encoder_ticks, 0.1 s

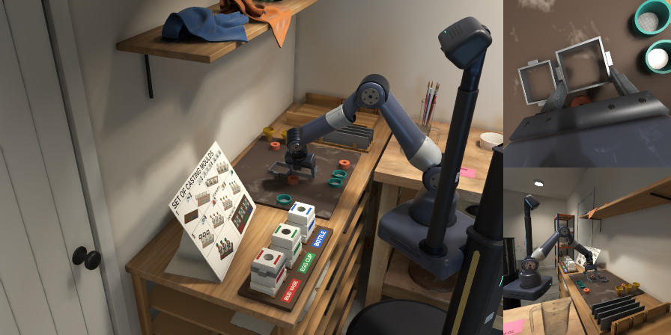R joints -34 49 76 -33 60 112, 543 196 48, 25 -40 -88, -86 -50 -1, 82. Torso joints 511. Base. Camera -743 1324 1050, 72 -49 -50, -57 -82 -1
1665,2610,2915,1673,2731,3321,82,511,0,0,2048

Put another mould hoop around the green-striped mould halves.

1650,2552,2909,1690,2785,3280,73,511,0,0,2048
